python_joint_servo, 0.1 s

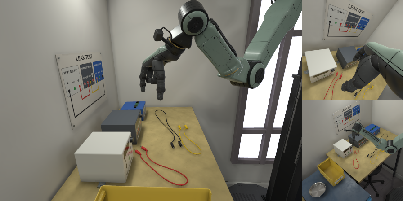R joints -38 34 95 -43 -110 68, 649 273 309, 16 7 -98, 65 -76 6, 61, tips 20 0 149, 20 108 150, 8 53 90, -14 48 80. Torso joints 789. Camera 567 820 457, 14 -94 -32, -99 -13 -5
arm.servo_j([-0.659, 0.600, 1.653, -0.746, -1.920, 1.183])
arm.gripper.move(0.061)
arm.move_thumb(0.020, 0.000, 0.149)
arm.move_index(0.020, 0.108, 0.150)
arm.move_middle(0.008, 0.053, 0.090)
arm.move_ring(-0.014, 0.048, 0.080)
torso.move(0.789)

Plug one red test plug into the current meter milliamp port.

arm.servo_j([-0.631, 0.452, 1.795, -0.701, -1.863, 1.246])
arm.gripper.move(0.047)
arm.move_thumb(0.020, 0.010, 0.149)
arm.move_index(0.020, 0.097, 0.142)
arm.move_ring(-0.014, 0.048, 0.081)
